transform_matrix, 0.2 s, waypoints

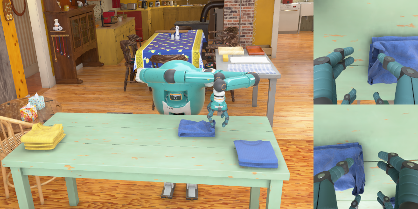R 382 282 863, 1 -3 -100, 0 100 -3, 49, tips 0 -34 145, 12 33 147, -12 32 147. L 512 286 860, 0 -2 -100, 0 -100 2, 49, tips 0 34 145, 12 -32 147, -12 -32 147. Base. Camera 2303 245 1661, -92 -16 -35, -16 99 -4
right matrix: -1.000 -0.003 0.008 0.382 -0.004 1.000 -0.028 0.282 -0.008 -0.028 -1.000 0.863; gripper: 0.049; thumb: 0.000 -0.034 0.145; index: 0.012 0.033 0.147; middle: -0.012 0.032 0.147
left matrix: 1.000 0.002 -0.004 0.512 0.002 -1.000 -0.021 0.286 -0.004 0.021 -1.000 0.860; gripper: 0.049; thumb: 0.000 0.034 0.145; index: 0.012 -0.032 0.147; middle: -0.012 -0.032 0.147
base: 0.000 0.000 0.000

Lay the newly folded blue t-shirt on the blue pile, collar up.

right matrix: -1.000 -0.003 0.012 0.383 -0.003 1.000 -0.001 0.283 -0.012 -0.001 -1.000 0.871; gripper: 0.055; thumb: 0.000 -0.037 0.145; index: 0.012 0.035 0.147; middle: -0.012 0.034 0.147
left matrix: 1.000 0.002 -0.005 0.512 0.002 -1.000 0.000 0.287 -0.005 0.000 -1.000 0.867; gripper: 0.055; thumb: 0.000 0.036 0.145; index: 0.012 -0.036 0.147; middle: -0.012 -0.036 0.147
